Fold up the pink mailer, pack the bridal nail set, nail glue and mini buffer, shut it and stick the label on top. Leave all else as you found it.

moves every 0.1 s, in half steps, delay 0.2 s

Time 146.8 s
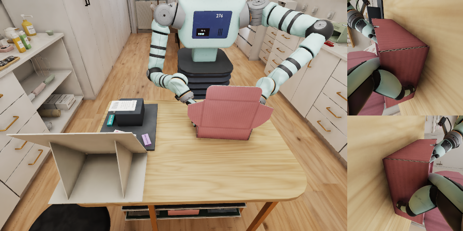C540 R523636399493575434600503494006t513533603i518550604m504553604e469619489 L576637396504575433600497502005t514468604i518451605m504450604e645552449

R483502492498492500500m500498499 L483498507498506500500t502488496
R486502495t501511496i500491497 Lt502486495i500504499m500503499
Rt501508497i500493498m500499500 L496498504t501489496
Rt500503499i500498499 Lt500496499i500501500m500501500
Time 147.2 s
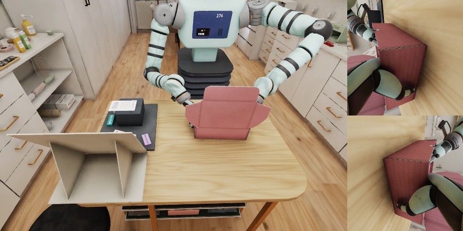C540 R521636398496575434600504498005t513533603i517550604m504551604e466618487 L574637396502574433600496499005t515469604i518451605m504451604e643552448

Rt500499500i499500500m500501500 Lt500501500i500499500m500499500
Rt500498500i500501500m500502500 Lt500502500
Rt500498500i500502500m500503500 Lt500502500i500498500m500498500
Rt500498500i500502500m500503500 Lt500502500i500497500m500497500
Rt500492500i500506500m500506500 Lt500506500i500494500m500494500
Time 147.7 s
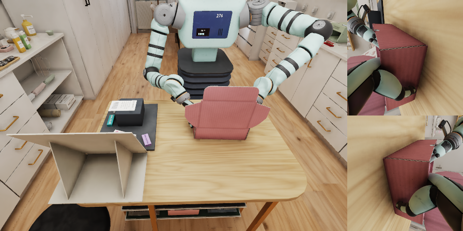C540 R520636398496574433600504498009t513531603i517552604m504553604e466618487 L573637396502574433600496499009t514472604i517450605m503450604e643552448

Rt500491501i500507501m500505501 Lt499509500i500493500m500493500
Rt500491501i500505501 Li500494500m500494500
Rt500494501 Lt499505500m500496501
Lt499502500
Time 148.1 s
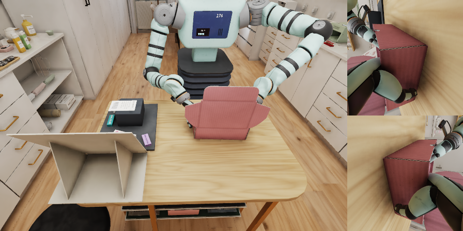C540 R520636398496574433600504498023t512523604i517559605m504559605e466618487 L573637396502574433600496498024t514479604i518443605m503443604e643552448

Li500499500
R496500500500498496500t500498500i500501500m500502500 L500498502502500504500t499502500i500498500m500498500
R496490500514498483500 L500486500517502517500
R498472500529498470500t500497500i500502500m500502500 L502468500530502529500t500503500i500497500m500497500
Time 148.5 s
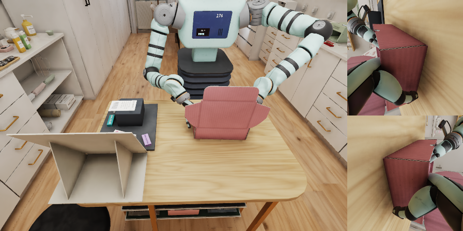C540 R520636398497575434600503498027t512520604i517559605m504559605e465618487 L573637397501575434600498499028t513481604i518441605m503441605e644552448

R498442502540496473500t500494500i500506500m500505500 L504440504540502524500t500505500i500494500m500495500
R495420508545494486500t500497500i500503500m500502500 L507420509545504512500t500503500i500497500m500497500
R477418516540498497500t500493500i500507500m500507500 L521420514540502501500t500503500i500498500m500498500
R456428522532504503500t500489500i500510500m500511500 L540428520533498495500t500501500m500499500
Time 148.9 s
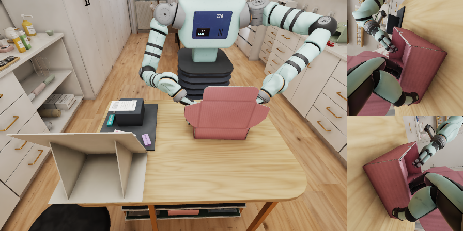C540 R520626399511590457599487498035t512515604i517564606m504564605e459611476 L574626398487590458599514499036t513485604i518436605m503436605e647543450

R437442529524508506500t500484500i500515500m500516500 L562440525523492492500
R431454530515510507500t500484500i500515500m500515500e444466503 L572454528515488491500
R456474520508506505500 L546474520509492493500
R485490509
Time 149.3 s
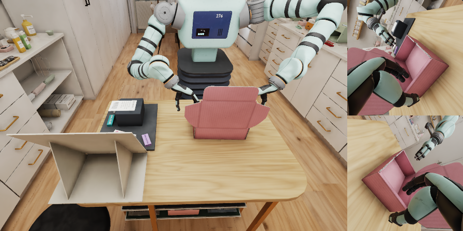C540 R508614405506596473599492491064t512501605i517578606m503578605e446601472 L586614404493596474599509506038t513486604i518436605m503435605e649525455

L504498500
hold
hold
hold
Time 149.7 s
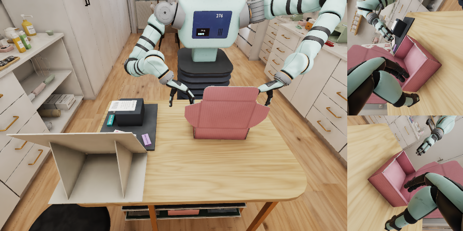C540 R506613405505597474599493490074t512496604i517583606m503582605e445600472 L588613404495597475600507507038t513486604i518436605m503435605e649523455

R499496506
L502496504
R498498502
L500498502
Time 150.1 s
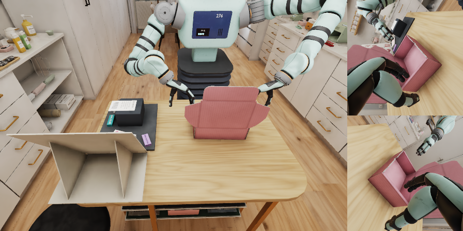C540 R506613406505597474599493490074t512496604i517583606m503583605e445600473 L588613404495597475600507507038t513486604i518436605m503435605e649522455

hold
hold
R473496492500524500500t501499500i500501500m500501500
R446494479502548500500
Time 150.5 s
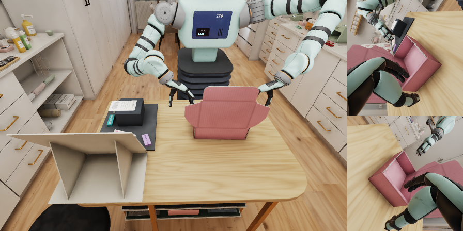C540 R506613406505597475599492490074t512496604i517583606m503583605e445600473 L588613404495597475600507507038t513486604i518436605m503435605e649522455

R436494474500556498500e488506525
R434494474500556498500e494510524
R436494474500556500500
R436494474500558500500
